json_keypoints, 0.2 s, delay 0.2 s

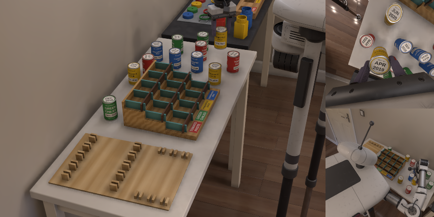R 611 -144 173, 0 0 -100, 56 83 0, 53. Base. Camera -316 1442 1056, 51 -64 -57, -80 -60 -3
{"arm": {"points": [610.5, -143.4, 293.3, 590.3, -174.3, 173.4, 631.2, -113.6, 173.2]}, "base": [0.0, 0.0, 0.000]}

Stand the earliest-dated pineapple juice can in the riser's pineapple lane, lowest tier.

{"arm": {"points": [591.6, -50.9, 311.3, 577.3, -79.3, 191.3, 605.9, -22.7, 191.2]}, "base": [-0.1, 0.2, 0.000]}
